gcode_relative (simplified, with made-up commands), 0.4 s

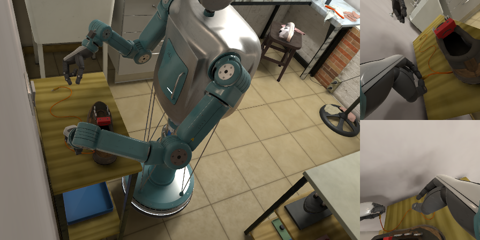R 485 -75 219, 15 83 -54, 85 -38 -36, 5, tips 15 32 125, 15 61 126, 6 44 74. L 529 160 115, 7 2 -100, -24 97 0, 0, tips 18 -37 106, 19 -55 108, 6 -45 66. Base. Camera 604 781 1010, -42 -54 -73, -89 38 23

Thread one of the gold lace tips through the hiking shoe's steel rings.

T1 G91 G1 X-0.5 Y5.2 Z3.4 A-1.2 B2.3 C0.4 S5.6
T2 G91 G1 X-8.0 Y-51.0 Z29.1 A0.1 B-4.4 C15.1 S0.0
